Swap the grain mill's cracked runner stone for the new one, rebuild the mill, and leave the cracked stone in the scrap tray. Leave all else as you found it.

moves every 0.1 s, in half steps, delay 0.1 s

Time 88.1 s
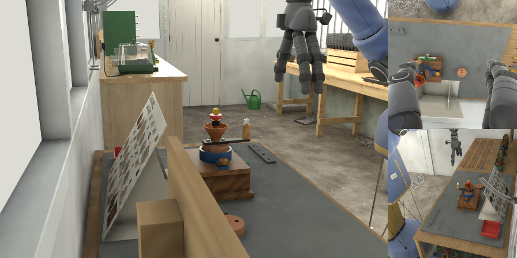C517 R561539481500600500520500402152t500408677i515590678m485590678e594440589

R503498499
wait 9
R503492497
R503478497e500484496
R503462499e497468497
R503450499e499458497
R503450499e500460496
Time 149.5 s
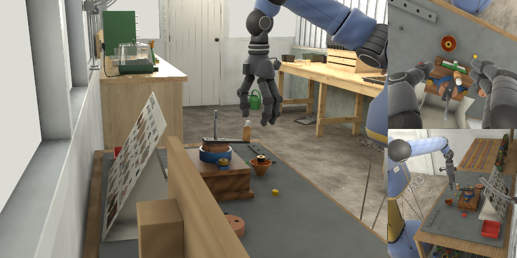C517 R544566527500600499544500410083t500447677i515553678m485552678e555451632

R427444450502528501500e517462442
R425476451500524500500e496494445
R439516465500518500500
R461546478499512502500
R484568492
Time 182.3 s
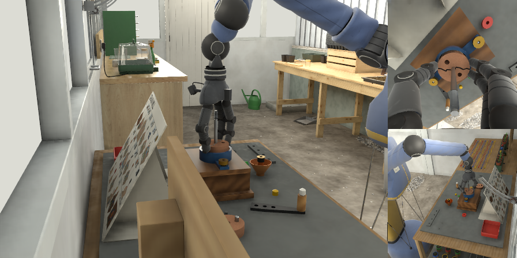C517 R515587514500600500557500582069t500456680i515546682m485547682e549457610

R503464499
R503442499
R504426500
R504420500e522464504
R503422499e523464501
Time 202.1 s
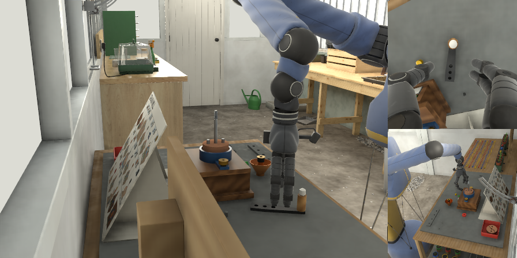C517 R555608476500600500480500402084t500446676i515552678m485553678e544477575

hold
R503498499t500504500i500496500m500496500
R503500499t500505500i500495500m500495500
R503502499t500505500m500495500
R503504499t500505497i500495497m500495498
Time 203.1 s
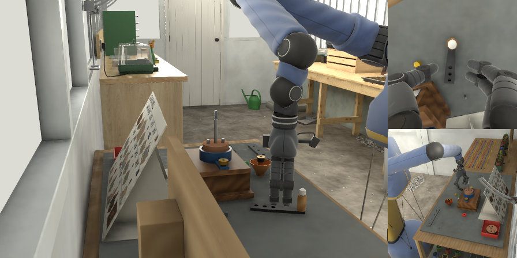C517 R555612476500600500479500402058t500459667i515539669m485540669e543480574

R503516499500502500500t500502496i500496493m500496493
R503516499t500501497i500496493m500496493
R503518499t500501497i500496495m500496495
R503518499499502502500t500502497i500496498m500496498
R502518501t500503497i500495500m500496500e498512495
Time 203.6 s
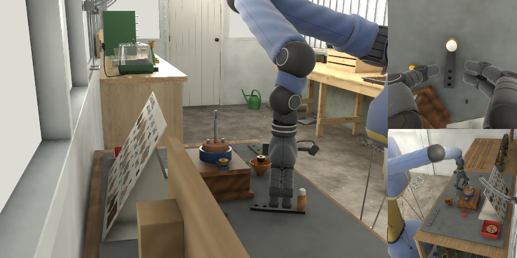C517 R555617475500600500478500402048t500463661i515533660m485533660e542484573

R502516501t500503498i500495500m500495500
R503514499500500500500t500504499i500495500m500495500
R503514497i500495500m500494500
R501510496t500503500i500495500m500495500
R503508499t500506500i500495500m500495500
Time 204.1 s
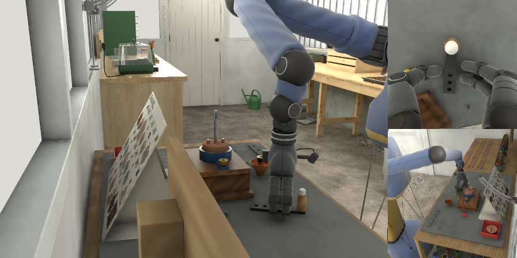C517 R555621475500600500478500403036t500467659i515526660m485526660e541487572

R503506499i500495500m500495500
Rt500505500i500495500m500495500
R503500499t500504500i500495500m500495500
Rt500504500i500495500m500495500
Rt500499500i500495500m500495500
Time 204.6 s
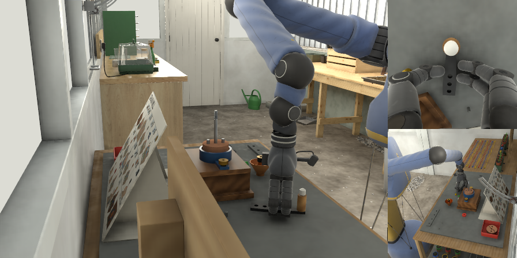C517 R555622476500600500478500403022t500474659i515519660m485519660e541487572

Ri500495500m500499500
Ri500495500
Ri500495500
Rt500505499i500499499m500498499
Rt500507498i500499498m500496498
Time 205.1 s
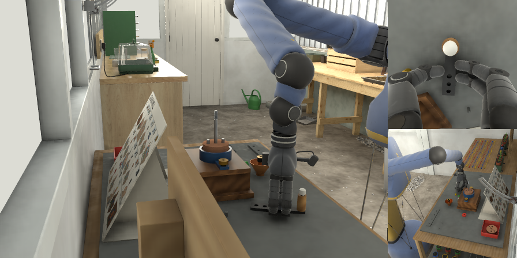C517 R555622475500600500478500403021t500472659i515513660m485518660e541487572

Rt500507498
R503496499i500497499m500496499
R503480499
R500458500500498500500
R494426509500494500500i500496498m500496498e510452523
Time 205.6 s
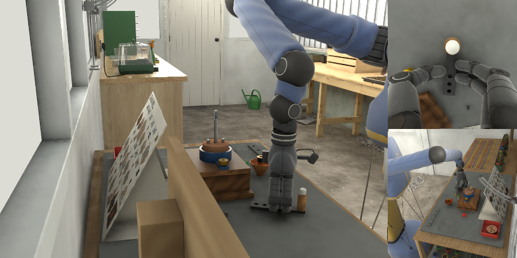C517 R555618476500600500478500402019t500475659i515515660m485517661e541485573

R486398520500490500500e515432538
R479384532500486500500t500506498m500495498e516424552
R470382542500484500500e519424561
R464382546501482498500t500508496i500494497m500493497
R464384546503478499500
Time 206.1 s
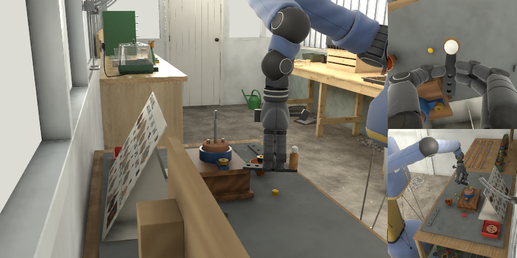C517 R549590485500600499491499400018t500475660i515515660m485517661e546465589

R464384548502478501500e528432559
R460386551502478501500t500509496i500493497m500492497e532432560
R458388557503478499500t500510495i500492496e532440560
R455396560503478499500e531448557
R447414567502482501500e527458562
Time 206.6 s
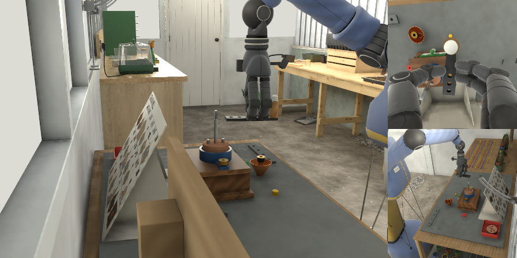C517 R537561500500600499512499401018t500475660i515514661m485517661e555448606

R442438576502484501500t500512494i500491496m500491496e521472562
R449482568503488499500e505494552
R462520554502492501500e492514536
R478538528502496501500t500513493i500490495m500490495e485522516
R494536509502498501500e486520503
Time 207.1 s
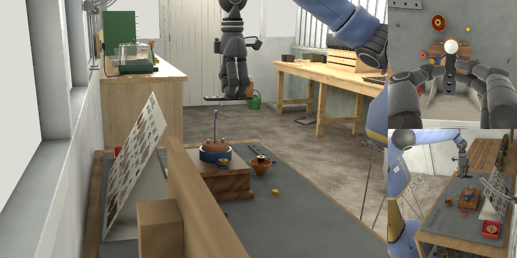C517 R525558515500600499522499402018t500475660i515514661m485517661e556447619

R503520497
hold
R504496500
hold
hold
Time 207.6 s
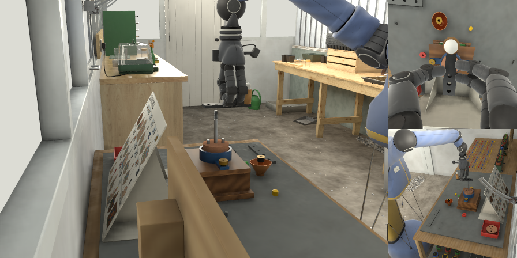C517 R525561515500600500522500402018t500475660i515514661m485517661e555448619

R503500497501500498500
R503502497501500496500
R503504497501500496500
R503504499501500496500
R503506499
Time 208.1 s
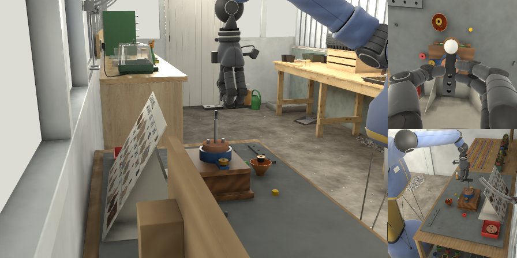C517 R525562515503600501522500402018t500475660i515514661m485517661e554449617

R503508499
R503508499
R503506499
R503504499
hold
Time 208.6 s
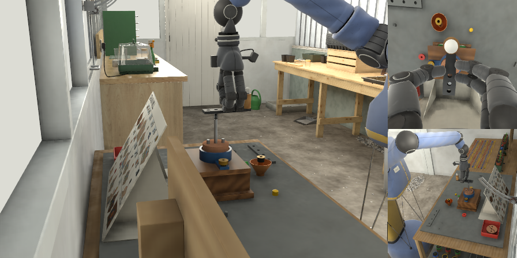C517 R525565515503600501522500402018t500475660i515514661m485517661e553450617

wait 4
R503500499
R503504497
R503506497
R503506499
R504506500
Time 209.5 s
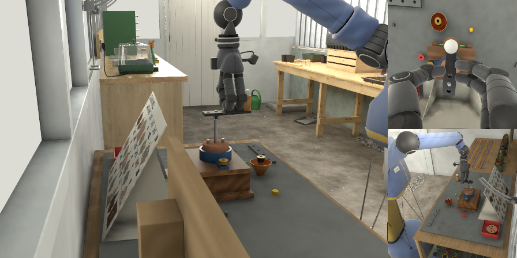C517 R525566515503600501522500402018t500475660i515514661m485517661e553451617

R504506500
R503506499
R503508499
R503508499
R503506499
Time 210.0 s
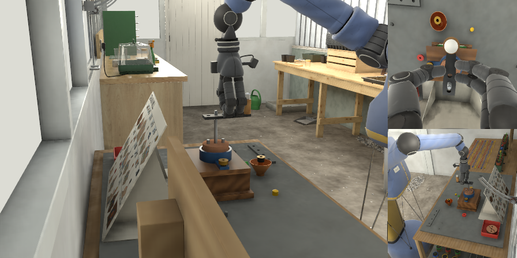C517 R525569515503600501522500402018t500475660i515514661m485517661e552453617

R503506499
R503506499
hold
hold
hold
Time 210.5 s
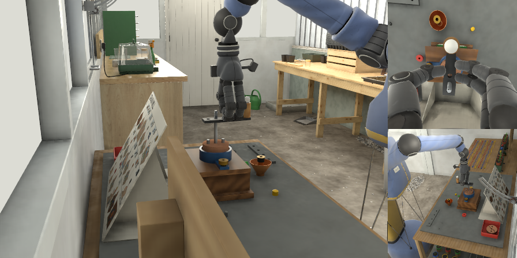C517 R525571515503600501522500402018t500475660i515514661m485517661e551454617

hold
R504510500e496506494
R503524499500498500500e492512493
R503538499
R503544499500498500500
R502540501
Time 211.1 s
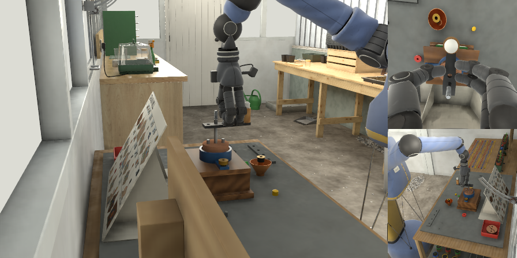C517 R525577515503600501523500403018t500475660i515514661m485517661e549457615

R503530499
R503512499
hold
hold
hold
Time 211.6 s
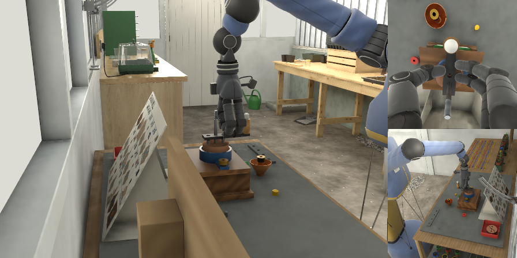C517 R525583515503600501524500403018t500475660i515514661m485517661e547460615

R503498499
R503502499
R503506499
R503508499
R503506497
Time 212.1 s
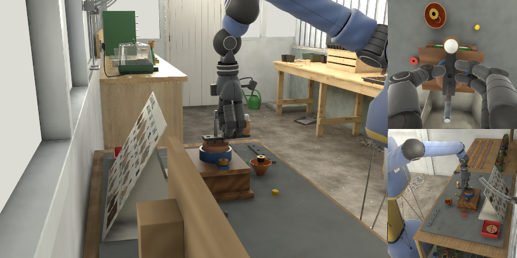C517 R525585515503600501524500403018t500475660i515514661m485517661e547461615

R503506497
R503506499
R502506501
R503506499e498504493
hold
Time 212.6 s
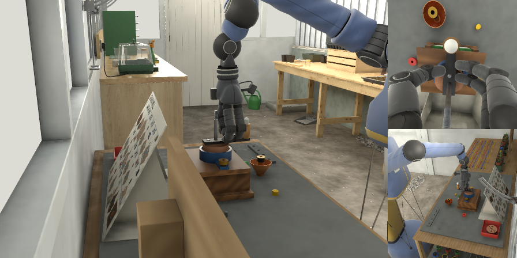C517 R525587515504600501524500403018t500475660i515514661m485517661e546462615

R503496499t500513492i500490494m500491496
hold
hold
hold
hold
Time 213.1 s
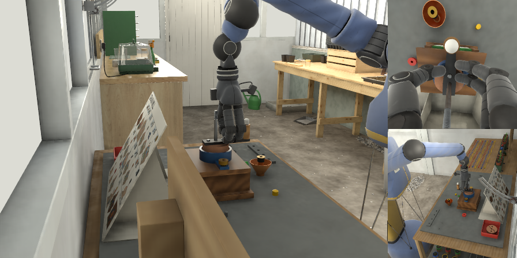C517 R525587515503600501524500403018t500475660i515514661m485517661e546462615

hold
Rt500513493m500491496
R503500499t500506497i500495497m500496498
Rt500499500i500501500m500500501
Rt500498500i500502500m500502500
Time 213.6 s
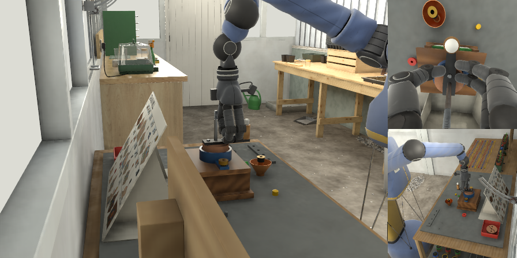C517 R525587515503600501524500403018t500475660i515514661m485517661e546462615

R503498499t500497500i500503500m500503500
R503494499t500495500i500505500m500505500
R503488499t500493500i500512500m500510500
R503476499t500488502i500519500m500517500
R503462497t500487510i500525513m500522513
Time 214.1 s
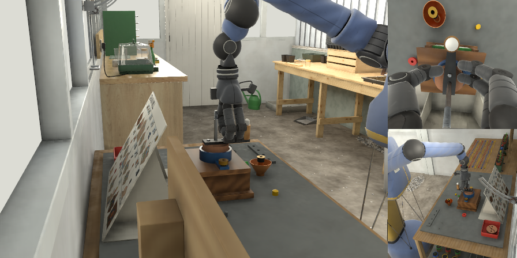C517 R525585515503600501524500403037t500467660i515525661m485526661e547461615

R503434497t500479516i500526517m500525517
R504412500t500481514i500521514m500520514
R503400499501500503500t500488507i500512506m500513506e531450508
R506402500500500504500t500496502e532448506
R519416507499498504500t500499500e529458518
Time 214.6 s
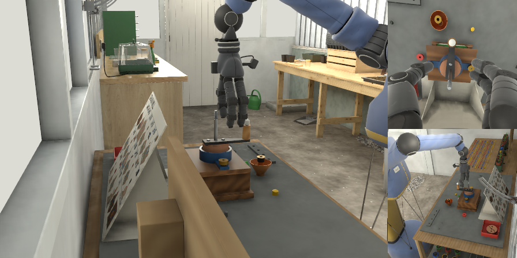C517 R526563515501600501524500403088t500444677i515554678m485555678e554449618

R536442518499496502500i500501500m500501500e522472532
R559478536499496502500e514488546
R578508548500494500500e507500559
R583540552500490500500e497518557
R573568548500490500500e486534546
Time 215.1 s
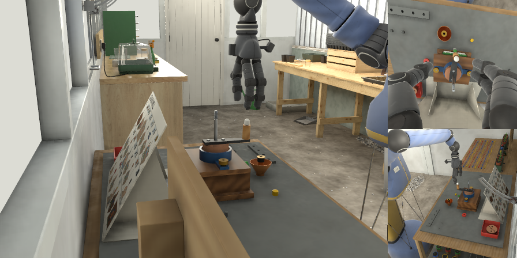C517 R541560525499600499529500404089t500444677i515555678m485555678e558446631

R560588545501490498500e477546536
R546598542501490498500e472552528
R535604537501490498500e468558522
R526606532500490500500e465562512
R515600523500492500500e466560504
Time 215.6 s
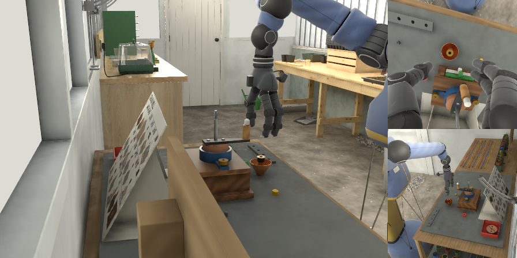C517 R552587536500600500538500407089t500444677i515555678m485555678e551459637

R509586514500494500500e470554499
R504564506e478544496
R504540501e486530499
R503518499
hold
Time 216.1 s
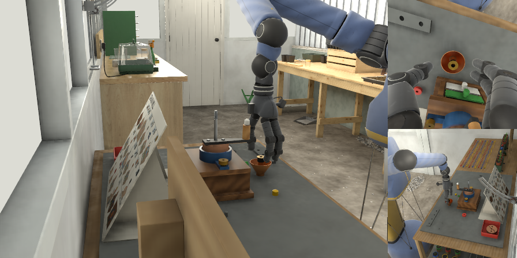C517 R553603538500600500540500408089t500444677i515555678m485555678e546468635

hold
hold
R503510499
R503526499
R503548499
R503558499e480540490
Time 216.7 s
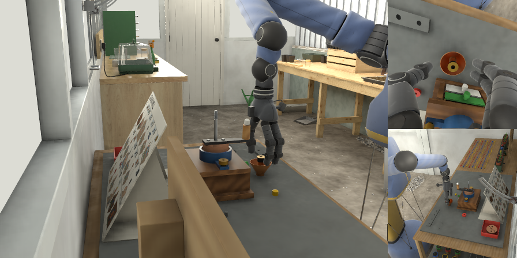C517 R553607538500600500540500408089t500444677i515555678m485555678e544472633

R504550500e484534492
R503532499e488526497
R503516499e493516502
hold
hold
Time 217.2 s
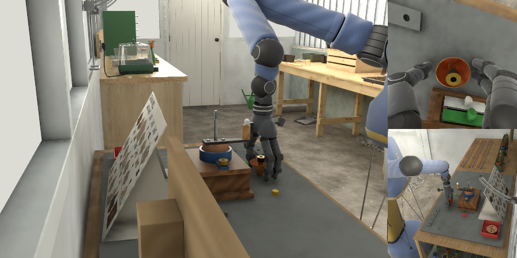C517 R553617538500600500540500408089t500444677i515555678m485555678e541477631

hold
hold
R503500499t500504500i500496500m500496500
R503502499t500512495i500488495m500488495
R503502499i500488494
R503502499t500511490i500488489m500487489
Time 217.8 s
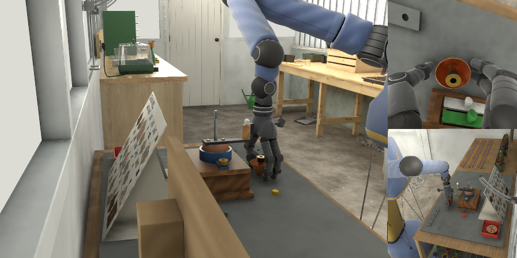C517 R553618538500600500540500408069t500453673i515545674m485545675e541477631

R503502499t500506492m500494492
Rt500505493i500496493m500495493
Rt500503495i500497495m500497495
hold
R503496499t500501497i500499498m500499498
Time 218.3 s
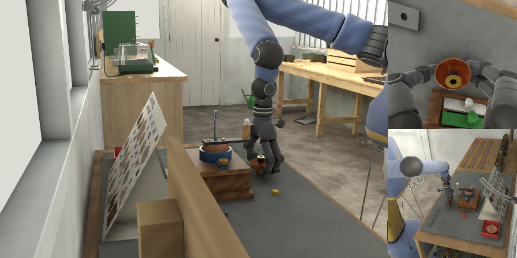C517 R553619538500600500540500408052t500462663i515536664m485536664e541478631

R503494499t500499503i500499499m500499499
R502490501t500499503i500501500m500501500
R502484501t500500501i500500499m500500499
R503474499t500501497i500501500m500501500
R503462497
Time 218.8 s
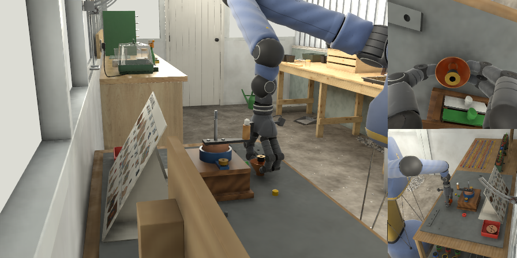C517 R553616538500600500540500408053t500461664i515536663m485536663e542476632

R501436496t500501497e518464516
R501412496e526446521
R501392492e532438521
R499384487501502498500t500501499e536438518
R492382482e536440512
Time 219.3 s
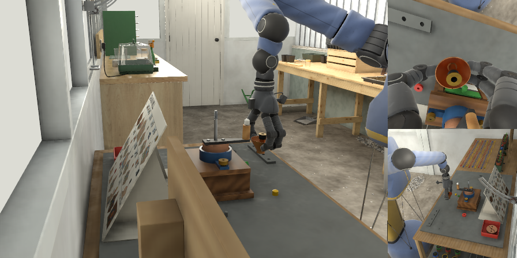C517 R553593537500600499540500408053t500462661i515537663m485537663e549462637

R484384476e533444502
R474388473e531448497
R464390471t500501501e530452490
R452396468m500499500e526456482
R443404465502502501500e521460469
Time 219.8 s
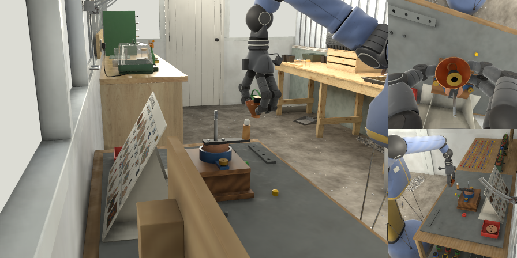C517 R544563530500600500539499408052t500462661i515537663m485537663e558447635

R433416458e514468458
R421430454e508476447
R415454449m500499499e499488437
R414478451e492500432
R432510460t500500499e483514444
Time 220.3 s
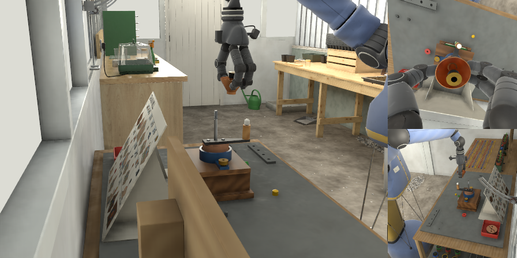C517 R522548518501600500538500408052t500462662i515537663m485536663e560442620

R455534473t500500499e478524463
R477542487e479528483
R495534496e484524498
R504516500499502502500t500500501e490514503
hold
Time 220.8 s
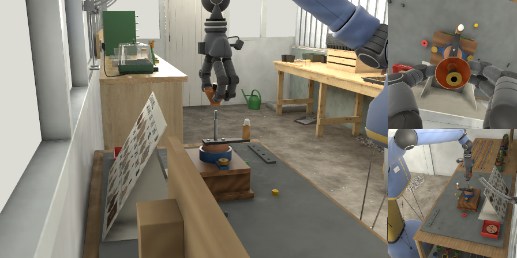C517 R516556515501600500538500407052t500462661i515537663m485536663e556446615

R505500498499500502500
hold
R503498499
Rt500501499m500500501
hold
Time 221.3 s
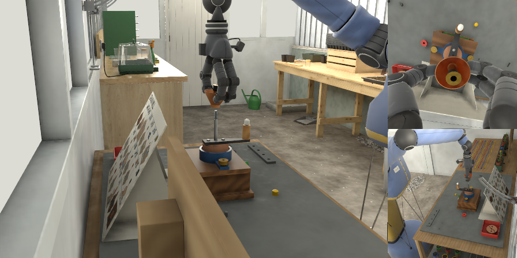C517 R516557515500600500538500407053t500462662i515537663m485536663e556446616

R503500499500500494500
R501502496500500489500
R500504496501500487500
R501502498503500488500
R503504499i500499500m500499499
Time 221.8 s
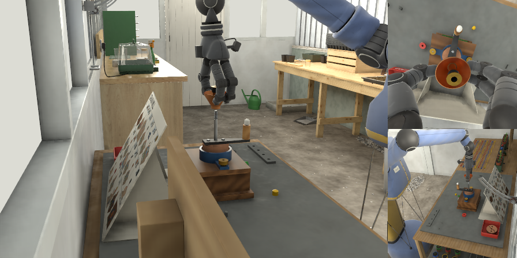C517 R516558514509600500538497407053t500462661i515537663m485537664e554448613

R503506499501500498500
R504510500
R504514500
R503518499
R503522499
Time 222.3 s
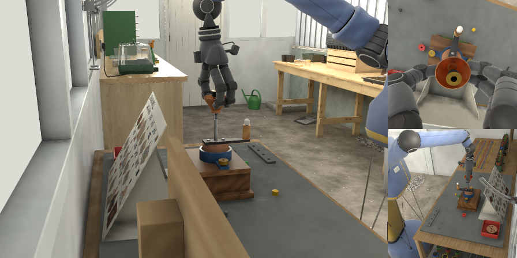C517 R516562514510600501538497407052t500462661i515537663m485536663e553451613

R503528499
R503532499e489518496
R503532499t500501500
R503532499
R503532499
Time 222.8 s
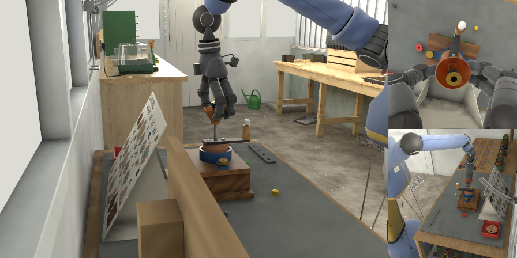C517 R516571514510600501538497408052t500462662i515537663m485536663e550455612

R503532499
R503532499
R503530499
R504526500
R504520500
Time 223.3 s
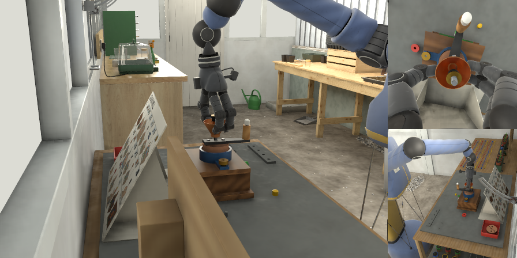C517 R516580514510600501538497407052t500462662i515537663m485536663e547460612

R503510499m500501500
hold
hold
hold
hold
R503498499t500495507i500509513m500508512
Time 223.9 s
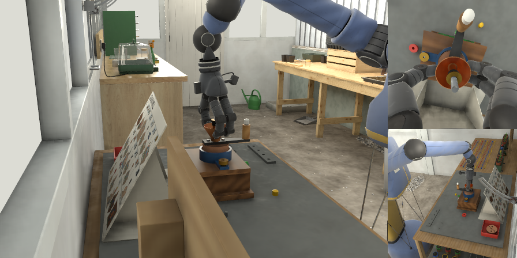C517 R516581514510600501538497407052t500462662i515537663m485537663e546462612

Rt500485514i500516517m500513515
Rt500486513i500514513m500512512
Rt500491508m500507505
Ri500501500
hold
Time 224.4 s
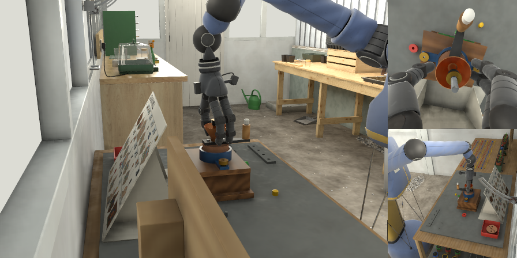C517 R516581514510600501538497407082t500447677i515552679m485552678e546462612

Rt500499499
Rt500499500
hold
R503496499
R503492499
R503490499
R503482499e504490495
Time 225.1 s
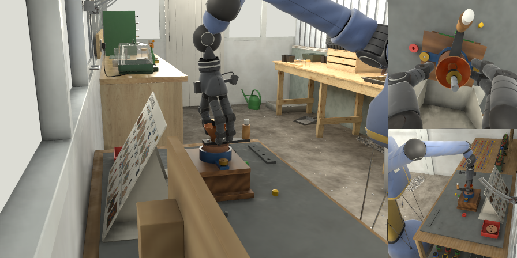C517 R516581514510600501538497407083t500447677i515552678m485552678e547461612

R503468499e509484495
R503444499e515474500
R504416500499500502500e523460501
R504402501500496504500
R503410508500490506500
